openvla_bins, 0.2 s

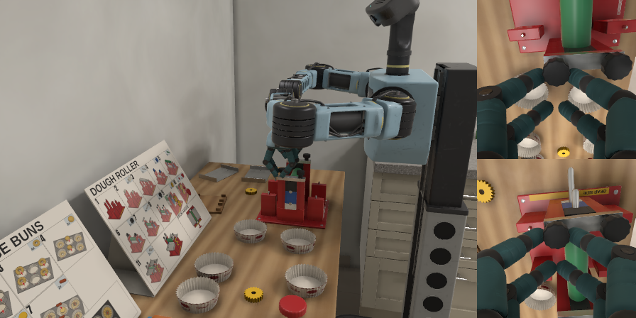R 176 -17 1391, 2 95 32, 94 9 -33, 20, tips 18 -18 131, 19 18 131, -19 7 128, -19 -8 128. L 129 39 1230, 3 95 32, 94 8 -33, 18, tips 19 17 131, 19 -17 131, -19 -11 129, -19 10 129. Base. Camera 612, -2 -95 -32

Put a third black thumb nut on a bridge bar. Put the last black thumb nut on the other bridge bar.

124 127 132 130 207 154 10 128 127 128 128 130 128 128 129 129 128 127 129 122 126 133 131 206 154 7 128 128 128 128 128 128 128 128 128 128 128 128 128 128 128
